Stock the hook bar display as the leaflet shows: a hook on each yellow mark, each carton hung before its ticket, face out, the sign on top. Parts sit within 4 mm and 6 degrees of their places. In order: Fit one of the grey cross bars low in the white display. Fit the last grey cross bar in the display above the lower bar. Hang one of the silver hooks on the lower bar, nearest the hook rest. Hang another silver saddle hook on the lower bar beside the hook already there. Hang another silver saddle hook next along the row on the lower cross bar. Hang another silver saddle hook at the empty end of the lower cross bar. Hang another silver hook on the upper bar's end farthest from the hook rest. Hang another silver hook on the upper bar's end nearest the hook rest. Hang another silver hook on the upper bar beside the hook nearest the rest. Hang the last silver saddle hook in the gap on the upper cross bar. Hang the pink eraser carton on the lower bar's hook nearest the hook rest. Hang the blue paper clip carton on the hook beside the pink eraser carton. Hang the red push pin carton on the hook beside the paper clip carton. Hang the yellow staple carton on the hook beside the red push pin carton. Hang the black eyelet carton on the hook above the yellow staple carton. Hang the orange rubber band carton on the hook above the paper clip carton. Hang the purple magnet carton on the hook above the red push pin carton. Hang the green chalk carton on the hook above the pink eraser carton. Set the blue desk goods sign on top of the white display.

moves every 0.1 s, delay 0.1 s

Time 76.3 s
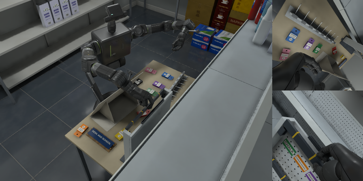C544 R513726453523595479592472471002t520551619i523571625m503565624r491533567l481534561e426703521 L572727604426497433493401512026t515474624i523433625m506433625r490460566l478461560e571738702

hold
hold
hold
R498498500
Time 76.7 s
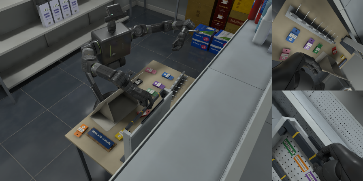C544 R513726453523595479592472472002t520551619i523571625m503565624r491533567l481534561e426703521 L572728604426497433493401512026t515474624i523433625m506433625r490460566l478461560e571738702

R497497500
hold
hold
hold
hold
